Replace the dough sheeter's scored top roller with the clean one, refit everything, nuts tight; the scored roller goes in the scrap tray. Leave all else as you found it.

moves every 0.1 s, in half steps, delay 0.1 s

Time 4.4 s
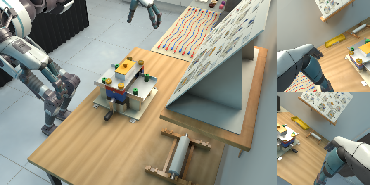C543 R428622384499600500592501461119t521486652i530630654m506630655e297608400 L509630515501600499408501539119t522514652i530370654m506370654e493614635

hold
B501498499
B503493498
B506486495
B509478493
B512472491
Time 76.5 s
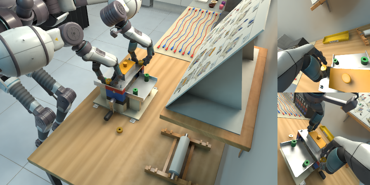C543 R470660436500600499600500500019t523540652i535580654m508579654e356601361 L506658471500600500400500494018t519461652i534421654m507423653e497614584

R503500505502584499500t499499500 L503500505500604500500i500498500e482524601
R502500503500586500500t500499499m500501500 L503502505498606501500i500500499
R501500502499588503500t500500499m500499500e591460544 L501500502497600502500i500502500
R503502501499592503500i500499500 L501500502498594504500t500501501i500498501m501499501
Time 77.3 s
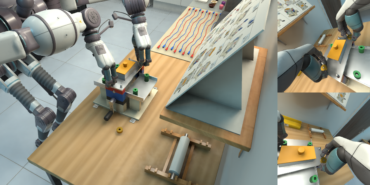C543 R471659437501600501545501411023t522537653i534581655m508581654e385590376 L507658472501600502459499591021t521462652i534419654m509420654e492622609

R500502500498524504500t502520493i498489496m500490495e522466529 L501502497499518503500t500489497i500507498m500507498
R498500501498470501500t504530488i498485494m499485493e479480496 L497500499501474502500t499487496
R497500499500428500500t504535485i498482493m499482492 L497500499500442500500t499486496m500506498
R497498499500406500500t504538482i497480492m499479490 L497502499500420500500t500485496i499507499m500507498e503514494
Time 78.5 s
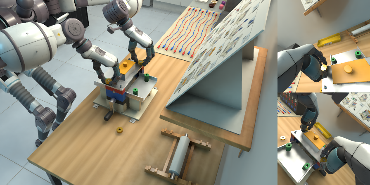C543 R470660436500600498599500489018t521540652i534578655m508578654e358599362 L506658471499600499400499506019t520462652i535422654m509421654e497620587

R499500503503528501500t500500499i500500499e516518500 L502500503503532501500t501500500m500498500e494486529
R500498504503564501500t500499499i500503499m501504499 L500500504503578501500t501500500m500498500
R502500503502582499500t500498500m501503499 L500498504501602502500e482512601
R502498503499586498500i500502500m501503500 L500500504498608501500
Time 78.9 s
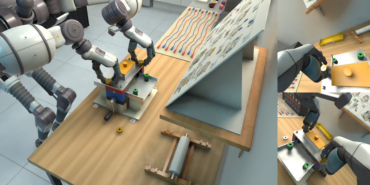C543 R470660437499600500598501480022t522539652i534580654m509582654e360601362 L506658471500600501402500517023t521463652i535420654m509419654e496618589

R502500503498588501500m500500501 L500500504497604502500t499499499
R503502501499594503500t500498500i500499500m500498500e601464550 L501502502497598502500e484528565
R503502501499600503500t500498501i500500501m499499500e601450562 L503500501497594502500t500501501i499499500m500501500
R503502501498604501500t500501501i500497500m499496500e599452567 L503500501498592504500t501499501m500504500
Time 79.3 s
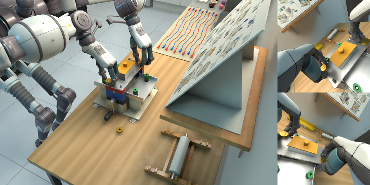C543 R470659437500600501568501427025t522537652i534582654m510583654e376595369 L506658472501600502437499578023t520462652i535420654m509418654e493623605

R502500503497602502500i500496500e593458569 L501500502498588504500t501504501
R503500501497572502500t500503500i499500500m500496500e564472551 L502500499497560502500t501501500i500499500m500501500
Rt500501500i499499500m500499500 L499500498497528502500t501487497i499506499m499505498
R497500499498508501500t501514496i499493498m500493497 Lt503468489i498515496m499513494
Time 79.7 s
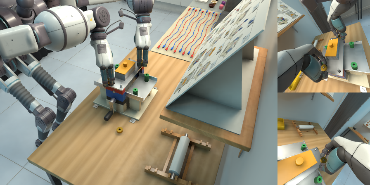C543 R471660437500600501511501401022t522538653i534580654m509580655e392588381 L507658472501600500488500599025t521465653i534418654m509421654e492627608

Rt504531488i498484495m499485493 Lt506456479i497522492m498520490
Rt505541481i497479492m499480490
R500498500498486501500t503533486i498483494m499484493 L499498498500486500500t507458480i497521492m499520491
R499498498500448500500t502528489i498484495m499485494e457498474 L499498498500456500500t506459480
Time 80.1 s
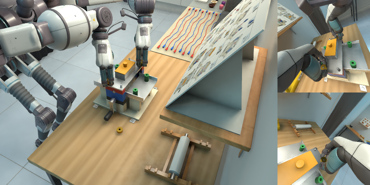C543 R471660437500600500507500400016t522542652i533578654m509578653e393587382 L507658472500600500491500600014t521458651i534422653m507424653e492627608

R497498499500414500500t503528489 L498500497502428499500t506461481i497520493m500518492e500488500
R496498498500400500500t504525491i498487496m500486495 L498500497502412499500t505464484i497518494m500516493
R498498497500400500500t504523492m501488496e399530438 L498500497502408499500t504469487i497516495m501514494
R498498497502404499500t504526490i497486495m500487495 L501500497501406497500t503471489i497514496m501513495
